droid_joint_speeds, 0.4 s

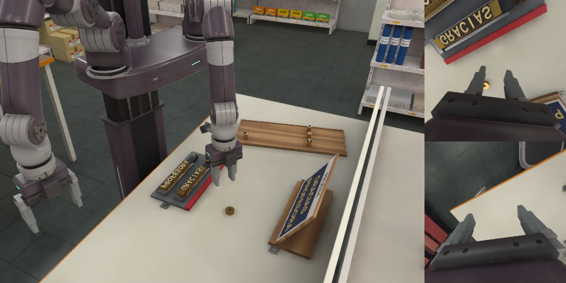R joints 55 51 -1 107 0 24 -55, 293 -521 173, -1 1 -100, 0 100 1, 94. L joints -38 75 -9 92 0 22 17, 410 -84 65, -1 1 -100, 35 94 1, 42. Torso joints 881. Base. Camera 945 -686 751, -57 59 -57, 73 69 -2

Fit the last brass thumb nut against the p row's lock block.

[0.00, -0.01, 0.00, 0.01, 0.00, -0.01, -0.01, 0.00, 0.05, 0.61, -0.20, -1.11, 0.01, 0.68, 1.02, 0.56, 0.000, 0.000, 0.000, 0.000]
